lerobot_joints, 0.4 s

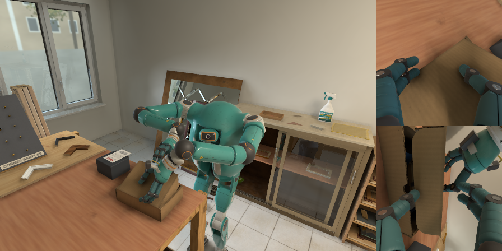R joints 95 42 -72 113 26 -74 84, 573 28 121, 89 27 -36, 34 12 93, 67, tips 0 -44 146, 12 41 147, -12 41 147. L joints 89 35 -45 54 84 -69 91, 695 58 89, 42 -52 -75, -57 -79 22, 70, tips 0 44 145, 12 -43 146, -12 -43 147. Torso joints 484. Base. Camera 1150 588 637, -75 -54 -38, -59 81 2
{"right_j1.pos": 94.6, "right_j2.pos": 42.1, "right_j3.pos": -72.3, "right_j4.pos": 112.6, "right_j5.pos": 26.0, "right_j6.pos": -74.3, "right_j7.pos": 83.7, "right_grip.pos": 53, "right_thumb_x.pos": 0.0, "right_thumb_y.pos": -43.6, "right_thumb_z.pos": 145.6, "right_index_x.pos": 11.5, "right_index_y.pos": 40.7, "right_index_z.pos": 147.0, "right_middle_x.pos": -11.5, "right_middle_y.pos": 40.6, "right_middle_z.pos": 146.9, "left_j1.pos": 88.8, "left_j2.pos": 35.4, "left_j3.pos": -45.3, "left_j4.pos": 54.4, "left_j5.pos": 84.4, "left_j6.pos": -68.6, "left_j7.pos": 91.4, "left_grip.pos": 55, "left_thumb_x.pos": 0.0, "left_thumb_y.pos": 43.8, "left_thumb_z.pos": 145.2, "left_index_x.pos": 11.5, "left_index_y.pos": -43.1, "left_index_z.pos": 146.3, "left_middle_x.pos": -11.5, "left_middle_y.pos": -43.2, "left_middle_z.pos": 146.7, "t1.pos": 483.9, "forward.pos": 0.0, "left.pos": 0.0, "turn_left.pos": 0.0}

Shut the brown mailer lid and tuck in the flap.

{"right_j1.pos": 94.0, "right_j2.pos": 42.1, "right_j3.pos": -72.4, "right_j4.pos": 112.4, "right_j5.pos": 23.7, "right_j6.pos": -73.8, "right_j7.pos": 84.2, "right_grip.pos": 51, "right_thumb_x.pos": 0.0, "right_thumb_y.pos": -40.7, "right_thumb_z.pos": 145.6, "right_index_x.pos": 11.5, "right_index_y.pos": 40.9, "right_index_z.pos": 147.1, "right_middle_x.pos": -11.5, "right_middle_y.pos": 40.6, "right_middle_z.pos": 146.9, "left_j1.pos": 88.5, "left_j2.pos": 35.3, "left_j3.pos": -45.3, "left_j4.pos": 54.3, "left_j5.pos": 84.4, "left_j6.pos": -68.6, "left_j7.pos": 91.3, "left_grip.pos": 57, "left_thumb_x.pos": 0.0, "left_thumb_y.pos": 44.5, "left_thumb_z.pos": 144.8, "left_index_x.pos": 11.5, "left_index_y.pos": -43.2, "left_index_z.pos": 146.2, "left_middle_x.pos": -11.5, "left_middle_y.pos": -45.6, "left_middle_z.pos": 147.1, "t1.pos": 483.6, "forward.pos": -0.1, "left.pos": 0.1, "turn_left.pos": 0.0}
